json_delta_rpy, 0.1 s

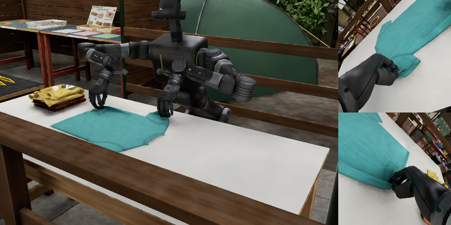R 540 -145 15, -1 0 -100, 100 0 -1, 0, tips 16 51 119, 29 53 124, 4 56 124, -13 53 122, -28 55 110. L 458 171 23, 0 0 -100, -100 0 0, 0, tips 19 -47 121, 24 -59 127, 5 -51 123, -13 -49 122, -28 -51 110. Base. Camera 1673 985 600, -78 -51 -36, -55 84 1

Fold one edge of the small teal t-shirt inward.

{"right": {"position": {"x": 1.0, "y": 0.1, "z": 2.7}, "rotation": {"roll": 0.2, "pitch": 0.6, "yaw": 0.0}, "ring": {"ring_x": 0.0, "ring_y": -1.2, "ring_z": 0.0}}, "left": {"position": {"x": 3.0, "y": -0.3, "z": 6.7}, "rotation": {"roll": 0.0, "pitch": 0.5, "yaw": 0.0}}}
